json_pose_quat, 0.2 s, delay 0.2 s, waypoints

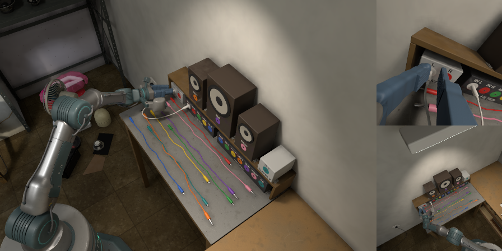R 662 574 71, 93 19 -31, 24 -96 14, 19. Base. Camera 456 -517 1167, 16 60 -78, 95 -30 -3
{"arm": {"position": [0.662, 0.574, 0.071], "rotation": [0.016, -0.798, -0.138, -0.586], "gripper": 0.019}, "base": [0.000, 0.000, 0.000]}

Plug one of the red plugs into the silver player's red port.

{"arm": {"position": [0.671, 0.467, 0.091], "rotation": [-0.001, -0.811, -0.087, -0.579], "gripper": 0.000}}
